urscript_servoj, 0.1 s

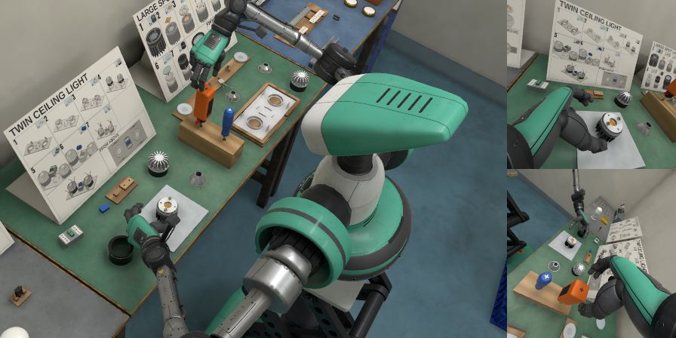R joints 76 47 -49 84 104 -92 -53, 520 -192 260, 1 1 -100, 2 100 1, 60, tips 15 9 124, 24 85 125, 6 85 125, -10 40 66, -21 39 59. L joints 23 81 -55 125 -6 -7 135, 422 159 80, 12 -81 -58, -99 -14 -1, 81, tips 15 1 124, 23 -95 126, 6 -94 125, -10 -40 66, -22 -39 60. Torso joints 269. Base. Camera -48 891 1384, 20 -61 -77, -84 -51 18
servoj([1.3204, 0.8148, -0.8593, 1.4619, 1.8119, -1.6024, -0.9277]) # right
rq_move(94) # right
set_thumb([0.015, 0.009, 0.124]) # right
set_index([0.024, 0.085, 0.125]) # right
set_middle([0.006, 0.085, 0.125]) # right
set_ring([-0.010, 0.040, 0.066]) # right
set_little([-0.021, 0.039, 0.059]) # right
servoj([0.3963, 1.4166, -0.9518, 2.1737, -0.0988, -0.1270, 2.3605]) # left
rq_move(41) # left
set_thumb([0.015, 0.001, 0.124]) # left
set_index([0.023, -0.095, 0.126]) # left
set_middle([0.006, -0.094, 0.125]) # left
set_ring([-0.010, -0.040, 0.066]) # left
set_little([-0.022, -0.039, 0.060]) # left
set_torso([0.269])
set_base([0.000, 0.000, 0.0000])

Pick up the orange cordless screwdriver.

servoj([1.3161, 0.8176, -0.8600, 1.4569, 1.8076, -1.6041, -0.9326]) # right
rq_move(93) # right
servoj([0.3962, 1.4167, -0.9516, 2.1728, -0.0988, -0.1258, 2.3607]) # left
rq_move(43) # left
set_little([-0.021, -0.039, 0.060]) # left
set_base([0.000, 0.000, 0.0001])
